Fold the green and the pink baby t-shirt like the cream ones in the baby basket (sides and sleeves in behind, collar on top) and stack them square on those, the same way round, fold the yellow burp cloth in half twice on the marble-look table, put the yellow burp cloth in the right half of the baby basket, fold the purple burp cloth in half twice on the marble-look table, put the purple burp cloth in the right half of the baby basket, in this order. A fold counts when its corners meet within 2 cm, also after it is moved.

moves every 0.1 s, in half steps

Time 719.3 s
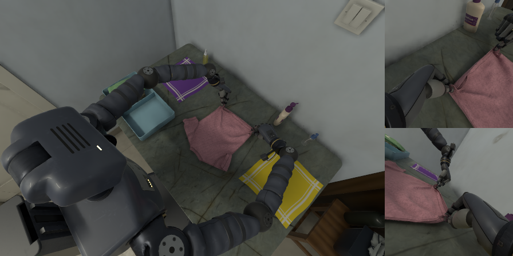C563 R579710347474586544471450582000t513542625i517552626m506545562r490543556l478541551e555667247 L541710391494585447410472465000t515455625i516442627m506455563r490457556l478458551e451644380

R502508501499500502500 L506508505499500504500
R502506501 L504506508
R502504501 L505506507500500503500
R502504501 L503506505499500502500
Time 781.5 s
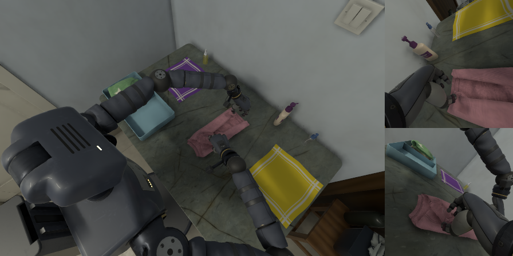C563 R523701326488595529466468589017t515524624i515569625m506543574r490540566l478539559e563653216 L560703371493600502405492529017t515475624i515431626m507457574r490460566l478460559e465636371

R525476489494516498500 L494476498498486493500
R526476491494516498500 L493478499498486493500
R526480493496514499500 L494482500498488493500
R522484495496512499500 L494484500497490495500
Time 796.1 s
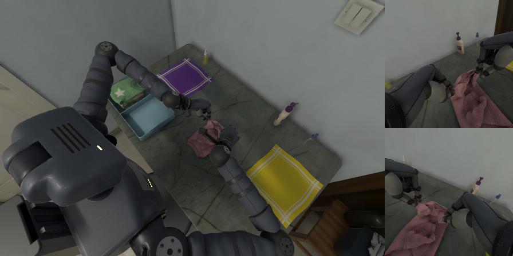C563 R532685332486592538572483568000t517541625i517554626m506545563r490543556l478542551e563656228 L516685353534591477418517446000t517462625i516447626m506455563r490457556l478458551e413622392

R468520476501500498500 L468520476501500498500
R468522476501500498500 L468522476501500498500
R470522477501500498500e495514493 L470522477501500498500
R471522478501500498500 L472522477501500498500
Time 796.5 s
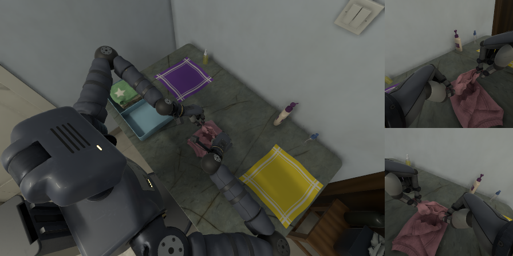C563 R525690327487591539572481567000t517541625i517554626m506545563r490543556l478542551e561660226 L509690348535591478418519446000t517462625i516447626m506455563r490457556l478458551e410628392

R473524480 L473524480
R473526480 L473526480
R474530481 L474530481e496520499
R474532481 L476532479501500498500e494526500
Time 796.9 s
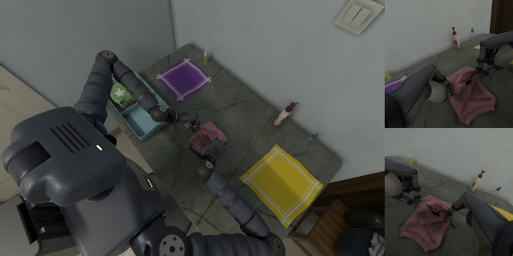C563 R519696322488591539572481567000t517541625i517554626m506545563r490543556l478542551e559664224 L503696343535591478418519446000t516462625i516447626m506455563r490457556l478458551e408633392

R476534482501500498500 L477534481e496530499
R477534483 L476536482e493530499
R477534483 L479534485e495530496
R482532485 L482532485e497526497
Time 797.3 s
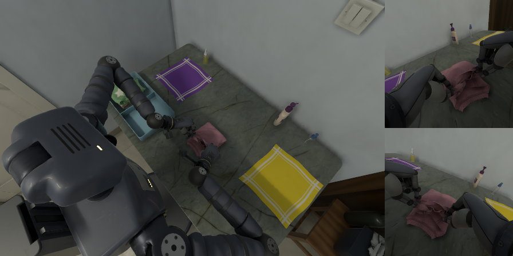C563 R514703318488591540572480567000t517541625i517554626m506545563r490543556l478542551e556670222 L498703339536591479418520446000t516462625i516447626m506455563r490457556l478458551e407640392

R486526488 L486526488e497522497
R491522492 L490520494501500498500e496516499
R495512496 L494512498e498508499
R497504497 L497506497
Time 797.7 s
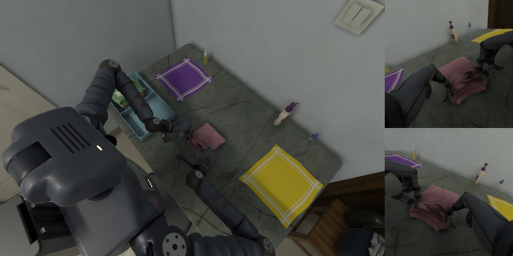C563 R512708317488591540572480567000t517541625i517554626m506545563r490543556l478542551e555673221 L495708338537591479418521446000t516462625i516447626m506455563r490457556l478458551e407643391

hold
R500500500
hold
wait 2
R498502499 L498500499499500502500
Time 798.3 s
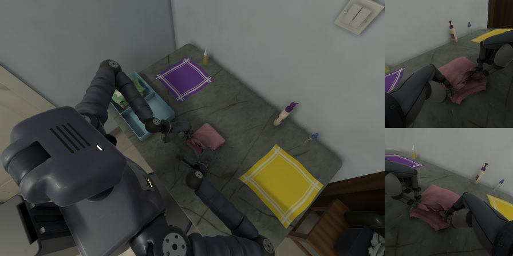C563 R512708317488591540572480567000t517541625i517554626m506545563r490543556l478542551e555673221 L495708337537591479418521446000t516462625i516447626m506455563r490457556l478458551e407643391

R497504497499500502500 L497502497497502503500
R495504496497500503500 L495502496497502503500
R497504497 L494504498497500503500
R498502499499500502500
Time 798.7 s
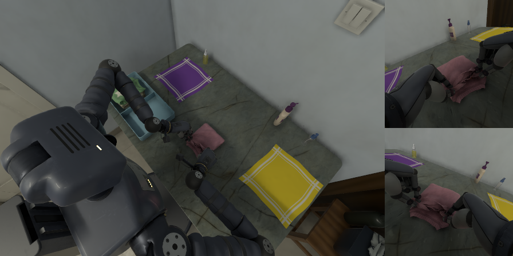C563 R511709316487591539572482567000t517541625i517554626m506545563r490543556l478542551e554673221 L494709337534591477417518446000t517462625i516447626m506455563r490457556l478458551e406643391

hold
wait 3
Rt499512495i502487495m500500502r500499502l500499501 Lt500488495i502513495m500501502r500501502l500500501
Rt498494499i499505499m500500506r500499503l501499503 Lt499505499i500494499m500500506r500501504l501502505
Rt498482499i498518499m500497509r500498508l501497506 Lt499516500i499482500m500503508r500503507
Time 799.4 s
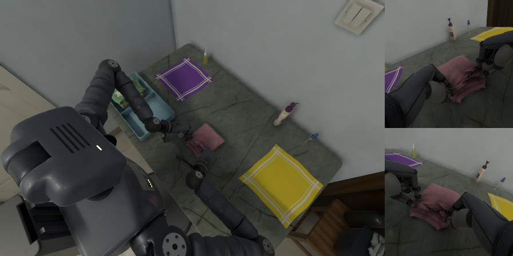C563 R511709316487591538572482567000t517540625i516554626m506545565r490542558l478541552e555673221 L494709337534591477417518446000t516462624i516446626m506456565r490458558l478459553e406643391

Rt498479500i499520499m500499508r500499505l501498507 Lt499519500i499478499m500501506r500502507l501502506
Rt499484500 Lt499514500i499484500r500501505
Rt500494500i500506500m500500502r500500502 Lt499506500i499494500m500500502r500500502l500500502
Ri500501500m500500502l500500501 Lt500501500m500499503r500500502l500500502
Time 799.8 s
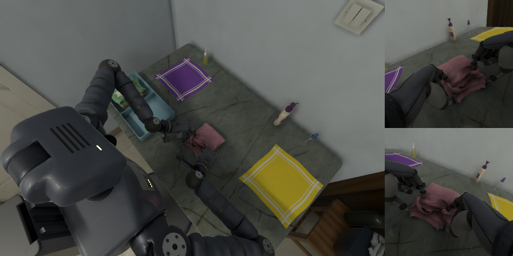C563 R511709316487591538572482567024t515520624i515574625m506543573r490541563l479539559e555673221 L494709337534591477417518446023t515480624i515426625m506457571r490460565l479461559e406643391

Ri500499500r500500502 Li500501500l500500501
Rr500500502
hold
Rr500499501
hold
R500496500 L500496500
